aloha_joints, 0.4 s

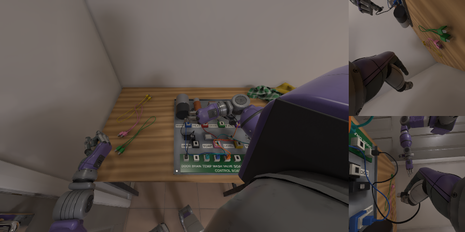R joints -3 42 15 104 116 -71 -132, 372 -256 980, 70 44 -56, -31 90 31, 5, tips 16 32 125, 16 58 126, 7 45 63, -10 43 56. L joints -2 24 -17 117 8 -1 -79, 457 137 1000, 98 21 4, -21 98 -5, 12, tips 15 -27 124, 15 -66 125, 6 -43 74, -10 -40 66. Torso joints 517. Base. Head -28 50. Camera 98 -36 1409, 57 -30 -77, -47 -88 0
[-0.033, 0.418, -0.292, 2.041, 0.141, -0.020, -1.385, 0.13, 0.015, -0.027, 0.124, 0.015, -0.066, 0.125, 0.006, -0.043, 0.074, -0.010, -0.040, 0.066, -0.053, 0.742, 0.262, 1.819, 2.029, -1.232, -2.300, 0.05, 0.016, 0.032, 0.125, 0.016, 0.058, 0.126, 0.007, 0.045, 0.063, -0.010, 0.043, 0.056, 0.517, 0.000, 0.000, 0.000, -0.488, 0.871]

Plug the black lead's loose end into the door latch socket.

[-0.033, 0.418, -0.292, 2.038, 0.141, -0.019, -1.384, 0.13, 0.015, -0.027, 0.124, 0.015, -0.066, 0.126, 0.006, -0.043, 0.074, -0.010, -0.040, 0.066, 0.060, 0.907, 0.101, 1.746, 1.987, -1.550, -2.590, 0.00, 0.017, 0.046, 0.121, 0.018, 0.045, 0.121, 0.007, 0.045, 0.063, -0.010, 0.043, 0.056, 0.518, 0.000, 0.000, 0.000, -0.487, 0.871]
